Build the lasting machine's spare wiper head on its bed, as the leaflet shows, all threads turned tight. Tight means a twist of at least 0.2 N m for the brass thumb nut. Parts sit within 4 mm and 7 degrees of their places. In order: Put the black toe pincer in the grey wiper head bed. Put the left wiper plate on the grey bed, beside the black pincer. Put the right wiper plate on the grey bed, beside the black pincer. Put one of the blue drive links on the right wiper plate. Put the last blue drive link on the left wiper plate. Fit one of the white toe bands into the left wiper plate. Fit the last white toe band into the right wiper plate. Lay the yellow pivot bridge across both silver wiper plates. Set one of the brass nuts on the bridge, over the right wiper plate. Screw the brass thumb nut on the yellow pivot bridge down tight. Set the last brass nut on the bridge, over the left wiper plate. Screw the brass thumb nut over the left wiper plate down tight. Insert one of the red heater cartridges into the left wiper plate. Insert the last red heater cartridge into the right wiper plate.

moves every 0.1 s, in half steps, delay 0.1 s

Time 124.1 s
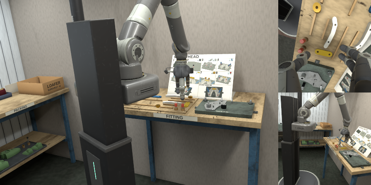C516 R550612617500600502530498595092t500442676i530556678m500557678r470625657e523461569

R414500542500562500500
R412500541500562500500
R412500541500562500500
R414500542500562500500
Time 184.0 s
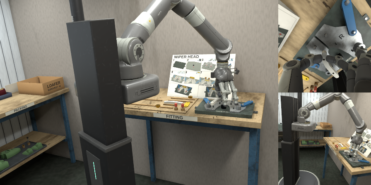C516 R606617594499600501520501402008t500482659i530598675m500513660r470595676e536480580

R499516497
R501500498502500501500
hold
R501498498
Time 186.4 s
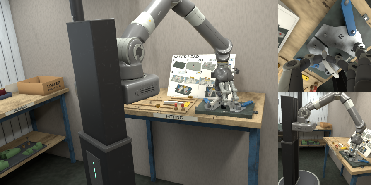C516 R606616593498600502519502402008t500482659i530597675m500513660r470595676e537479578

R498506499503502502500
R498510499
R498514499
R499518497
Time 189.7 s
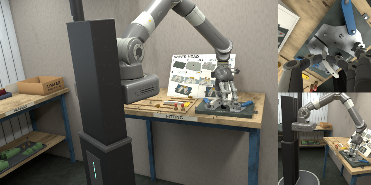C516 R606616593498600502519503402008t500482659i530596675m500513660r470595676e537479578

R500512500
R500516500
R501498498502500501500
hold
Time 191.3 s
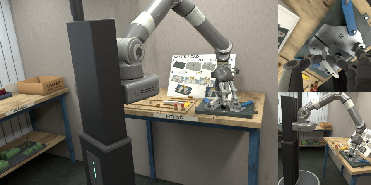C516 R606616593498600502519502402008t500482659i530597675m500513660r470595676e537479579

R500514500
R501518498
R500520496503500502500
R499498497503500502500
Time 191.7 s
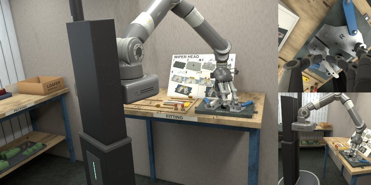C516 R606618594500600500519500402008t500482659i530599674m500513660r470595676e536480581

hold
hold
hold
R500502500
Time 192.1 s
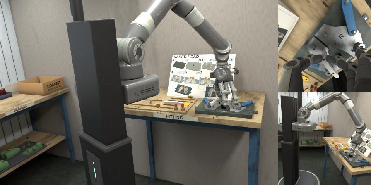C516 R606617594499600501519501402008t500482659i530597675m500513660r470595676e536480579

hold
R499502497503500502500i500510495r500510495
hold
Ri500510494r500510495
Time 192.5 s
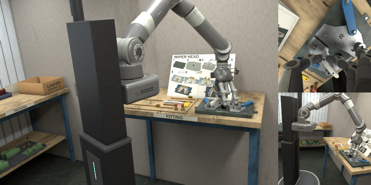C516 R606617594499600502520502402008t500482659i530602673m500513660r470602673e537479579

Ri500510494r500510494
Ri500510494r500510494
Ri500509494r500509494
Ri500509493r500509493
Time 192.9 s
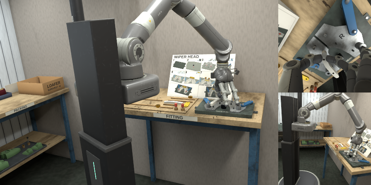C516 R606617593498600502519503402008t500482659i530615665m500513660r470613666e537479579

Ri500507494r500508493
hold
hold
R500500500498500499500
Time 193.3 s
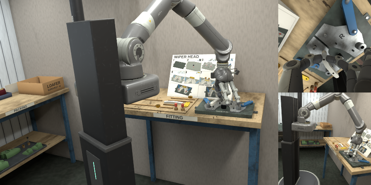C516 R606617593498600502519503402008t500482659i530621659m500513660r470621660e537479578

R502500501497500498500
R501502503494500494500
R501502503494500494500
R499504502495500497500
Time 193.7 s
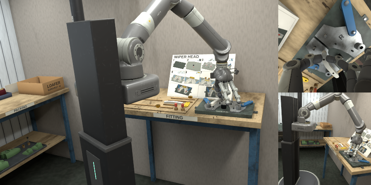C516 R606617594501600499519499402008t500482659i530622659m500513660r470621659e535480581

R500508500
R500508500498500499500
R500508500
R500508500
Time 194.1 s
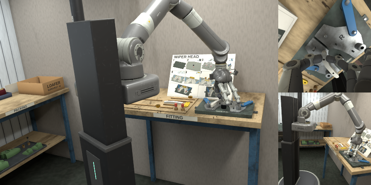C516 R606619594502600497519497402008t500482659i530622659m500513660r470621659e535481582

R501508498
R500508500
R500504500
hold
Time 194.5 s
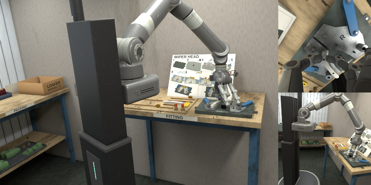C516 R606621594502600497519497402008t500482659i530622659m500513661r470621659e535482583

hold
R500498500t500506497i500503498m500490495r500501499
Rt500501500i500501500m500499500r500501500
Rt500499500i500499501m500501500r500500501
Rt500497500i500498501m500503500r500499501
Rt500495500m500504500r500500499
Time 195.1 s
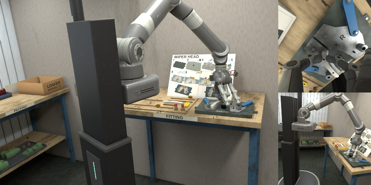C516 R606621594502600497519497402008t500482659i530622659m500514661r470623659e535482583

R500498500t500492500i500501499m500509500r500503497
R500488500t500495499i500502498r500505496
R497476501i500502498r500508493
R480468509500492500500i500502499m500502499r500505496
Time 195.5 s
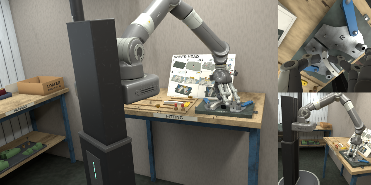C516 R606619594502600497519497402023t500475658i530623658m500522661r470622659e534481582

R465468518500482500500r500501499
R451480525500466500500
R444494528499450502500
R446500529499440502500
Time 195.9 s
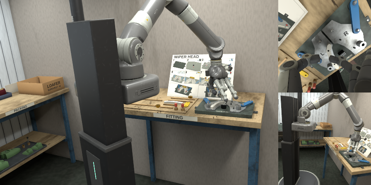C516 R599614597503600498533497406025t500475658i530625657m500523660r470625657e529475581

R447500528500438500500
R447500528500440500500
R447500528499440502500
R448500526499438502500
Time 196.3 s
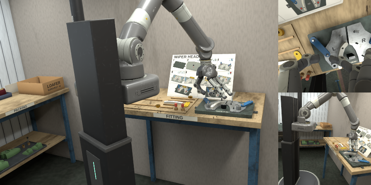C516 R585614604504600499576497435025t500475658i530625657m500523660r470624657e524469578

R448500526500438500500
R445498527500440500500
R447498528500440500500
R448500526500440500500
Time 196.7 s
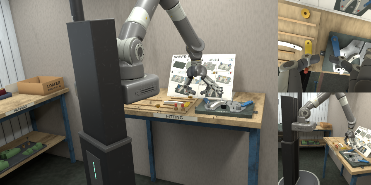C516 R573613610504600500598496478025t500475658i530625657m500523660r470624657e521465576

R449500527499440502500
R447500528499440502500
R447502528500440500500
R447500528500440500500
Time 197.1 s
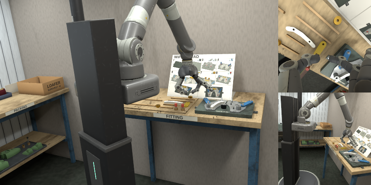C516 R562614616503600502597496525025t500475658i530625657m500523660r470624657e519463575

R448500526500438500500
R448504526500440500500
R448512526500444500500
R453524525500454500500
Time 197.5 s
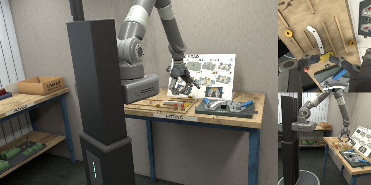C516 R550614622503600503575496567025t500475658i530625657m500523660r470624657e518463575

R461536520500466500500
R478536512500480500500
R493528503
R500516500
